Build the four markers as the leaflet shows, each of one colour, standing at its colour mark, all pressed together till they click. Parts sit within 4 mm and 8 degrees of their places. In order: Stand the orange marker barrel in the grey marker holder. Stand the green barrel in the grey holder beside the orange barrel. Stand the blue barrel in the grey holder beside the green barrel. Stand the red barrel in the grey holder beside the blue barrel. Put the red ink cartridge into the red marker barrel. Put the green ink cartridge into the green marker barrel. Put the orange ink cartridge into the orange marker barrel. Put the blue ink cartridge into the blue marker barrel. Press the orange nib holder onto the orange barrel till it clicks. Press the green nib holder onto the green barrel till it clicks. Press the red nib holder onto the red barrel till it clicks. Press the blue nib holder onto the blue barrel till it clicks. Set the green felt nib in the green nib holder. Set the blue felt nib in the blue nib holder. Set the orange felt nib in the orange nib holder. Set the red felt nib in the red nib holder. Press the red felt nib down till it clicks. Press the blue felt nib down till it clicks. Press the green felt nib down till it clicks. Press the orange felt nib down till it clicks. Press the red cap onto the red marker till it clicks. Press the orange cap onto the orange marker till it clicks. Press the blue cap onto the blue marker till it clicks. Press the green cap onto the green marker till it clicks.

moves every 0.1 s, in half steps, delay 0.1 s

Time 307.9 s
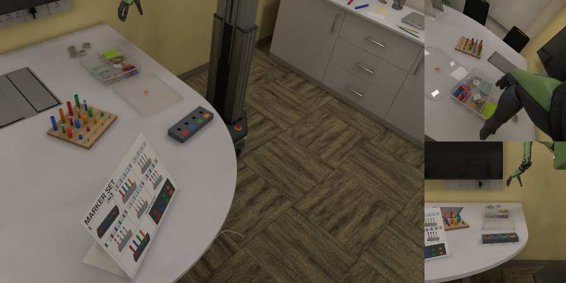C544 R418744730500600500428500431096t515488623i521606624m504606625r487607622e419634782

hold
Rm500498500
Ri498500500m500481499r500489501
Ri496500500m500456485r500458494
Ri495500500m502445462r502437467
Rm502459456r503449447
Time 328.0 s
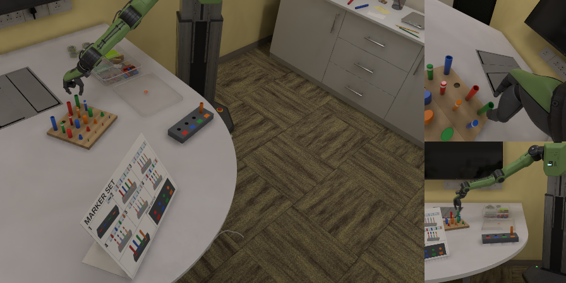C544 R365784610500600500400500507020t515522624i515571626m507543574r490540566e424718673

R501516501500492503500t499505500i500494500
R500530500500486503500
R500530500500486500500i501494500
R500520500500490500500t500504500i500493500
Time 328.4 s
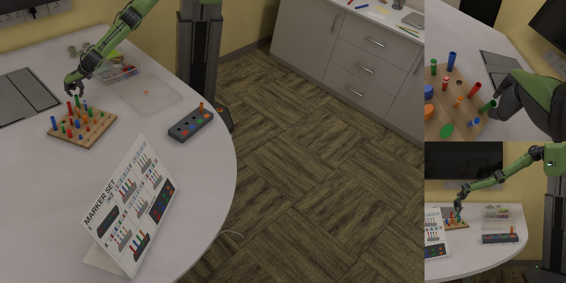C544 R365788610499600500400499500013t515526624i515566626m507543574r490540566e425720674

R500512500t500504500i500494500
R500506500500498500500t500504500i500493500
Rt500504500i501493500
Rt501500500i500496500
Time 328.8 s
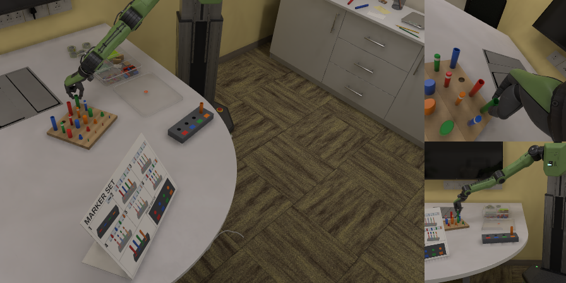C544 R365791610500600500400500496007t515530624i515560626m507543574r490540566e425720673

Rt501505499i501494498r500500499
Rt501510497i502490496m500500497r500500497
Rt501515496i502488495
Rt501514496m500500497r500500497
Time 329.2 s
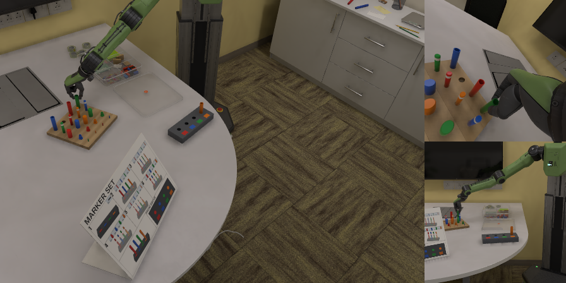C544 R365791610500600500400500496005t515530624i516557626m507544572r490540564e425720673

Rt501515496i502487496m500500497r500500497
Rm500500497
Ri502486495m500500497r500500497
hold
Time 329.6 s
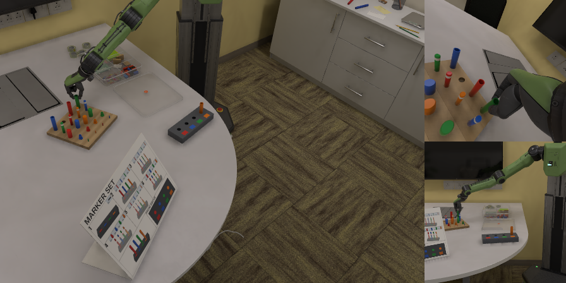C544 R365791610500600500400500497004t515531624i516558626m507544568r490540560e425720673

Rt502513496m500500497r500501497
hold
hold
R500478500500508500500m500500497r500501498
R500456500500518500500
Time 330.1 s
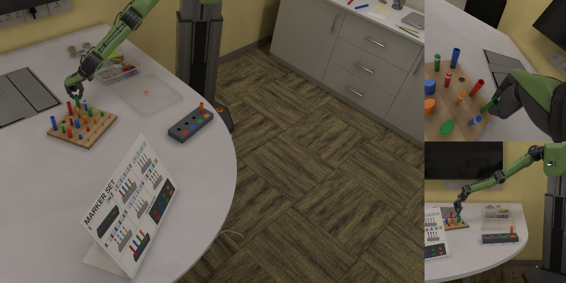C544 R365791610500600500400500497005t515531624i516557626m507544566r490541558e425720673

R507430501500528500500
R520410499500534500500i502487495m500501499r500501499
R544398496500532500500
R569400494500526500500
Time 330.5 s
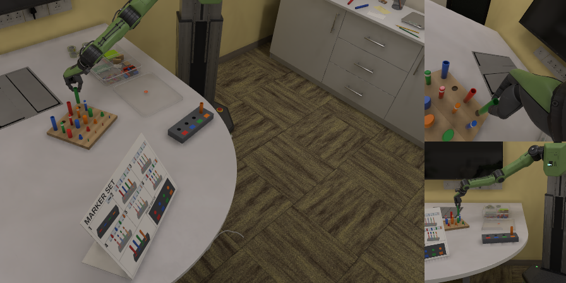C544 R366777610499600500401499516005t515531624i516557626m507544563r490542556e423718674

R593418494
R610436493501494499500
R619456493501476499500
R620470491501460499500
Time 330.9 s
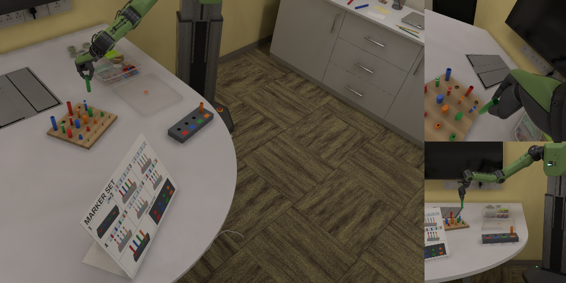C544 R385758608499600499403499525005t515531624i516557626m507545563r490543555e424721675

R613482490503450497500
R603490490501448499500
R596498489501446499500
R593502489501446499500
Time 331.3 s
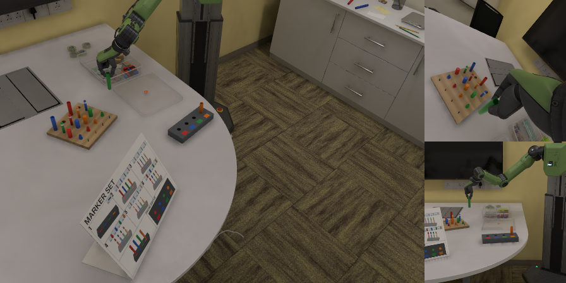C544 R409753607499600499400499491005t515531624i516557626m507545563r490543555e427728680

R591502490501446499500
R591504490501446499500
R591508490500448500500
R593510489499448499500
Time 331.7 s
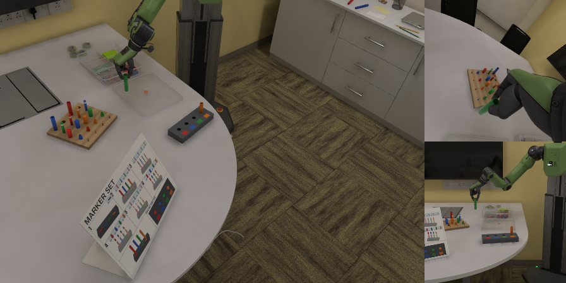C544 R428754605499600500412499452005t515531624i516557626m507545563r490543555e433735684

R596512489500448500500
R598514488500446500500
R603518490500448500500
R607520491501448499500
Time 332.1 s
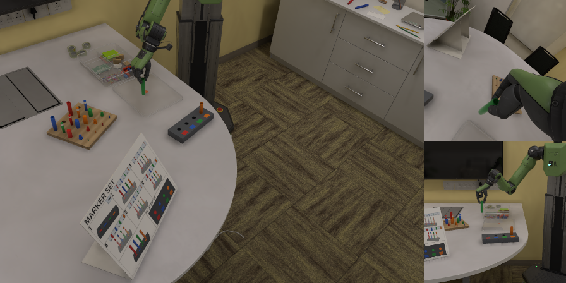C544 R448756603499600500439499421005t515531624i516557626m507545563r490543555e443742686

R610522490500448500500
R614526489499448499500
R618534490499448499500
R621536490500448500500
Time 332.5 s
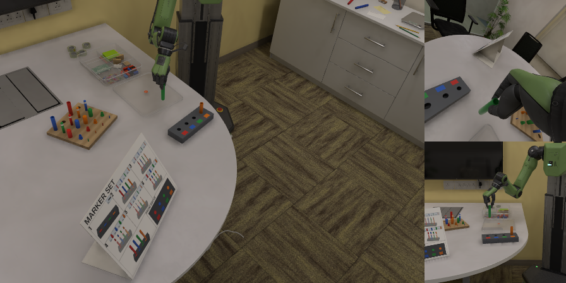C544 R472761601500600500474500403005t515531624i516557626m507545563r490543555e459748687

R618538490500452500500
R610540490499458499500
R590540492499468499500
R568538496500476500500
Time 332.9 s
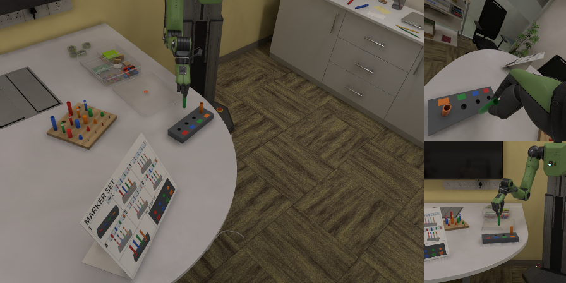C544 R496770599500600500510500401005t515531624i516557626m507545563r490543555e477751688

R541534499500486500500
R518530500
R507520501
R503508500500500500500
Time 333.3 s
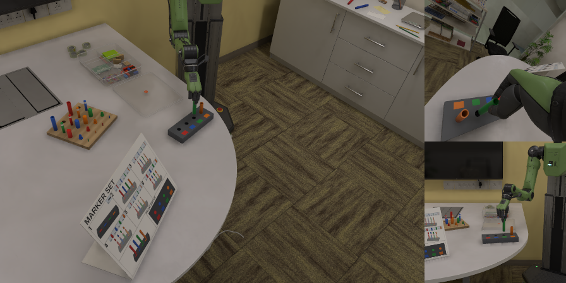C544 R506777598500600500522500402005t515531624i516557626m507545563r490543555e484751689

hold
R500500500
hold
hold
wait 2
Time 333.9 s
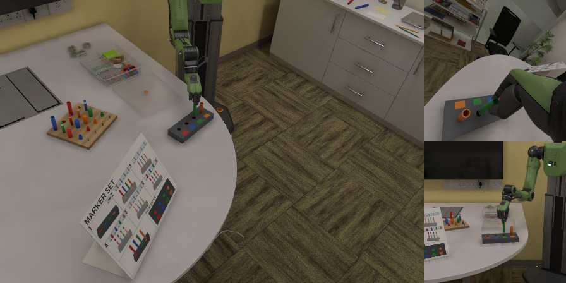C544 R506778598500600500522500402005t515531624i516557626m507545563r490543555e484751690

hold
R499500499
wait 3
R500512500
R499522499500502500500
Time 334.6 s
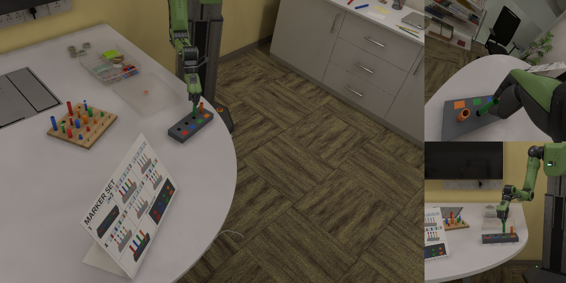C544 R506778598500600500522500402005t515531624i516557626m507545563r490543555e484751689

R497522500
R500516500
R500512500
R501514501
